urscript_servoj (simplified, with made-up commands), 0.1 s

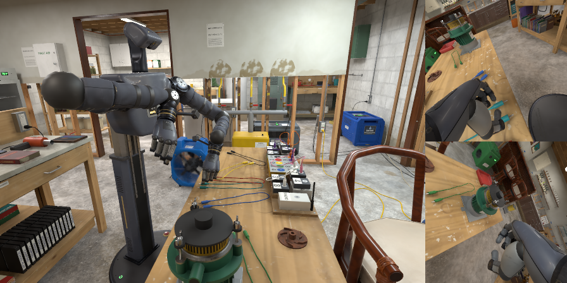R joints 107 53 -108 135 69 -114 111, 396 -291 252, -22 -26 -94, 75 -66 0, 7, tips 18 31 107, 18 64 108, 7 43 74, -10 40 66, -21 39 60. L joints 41 42 -76 116 61 -51 8, 343 27 30, -26 -9 -96, -44 90 4, 11, tips 17 -29 107, 18 -65 108, 7 -44 74, -10 -40 66, -21 -39 59. Torso joints 738. Base. Camera 873 -814 532, -47 83 -30, 88 48 -3
right: servoj([1.8612, 0.9336, -1.8829, 2.3475, 1.2113, -1.9835, 1.9301])
right: rq_move(236)
right: set_thumb([0.018, 0.031, 0.107])
right: set_index([0.018, 0.064, 0.108])
right: set_middle([0.007, 0.043, 0.074])
right: set_ring([-0.010, 0.040, 0.066])
right: set_little([-0.021, 0.039, 0.060])
left: servoj([0.7126, 0.7272, -1.3221, 2.0219, 1.0598, -0.8891, 0.1348])
left: rq_move(227)
left: set_thumb([0.017, -0.029, 0.107])
left: set_index([0.018, -0.065, 0.108])
left: set_middle([0.007, -0.044, 0.074])
left: set_ring([-0.010, -0.040, 0.066])
left: set_little([-0.021, -0.039, 0.059])
set_torso([0.738])
set_base([0.000, 0.000, 0.0000])

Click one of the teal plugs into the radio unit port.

right: servoj([1.8610, 0.9345, -1.8833, 2.3469, 1.2103, -1.9826, 1.9288])
right: set_thumb([0.018, 0.030, 0.106])
right: set_index([0.017, 0.064, 0.108])
right: set_middle([0.007, 0.043, 0.075])
right: set_little([-0.021, 0.039, 0.059])
left: servoj([0.7485, 0.6474, -1.3424, 1.9582, 1.0431, -0.9890, 0.1893])
left: rq_move(224)
left: set_thumb([0.018, -0.028, 0.107])
set_base([0.000, 0.000, -0.0002])
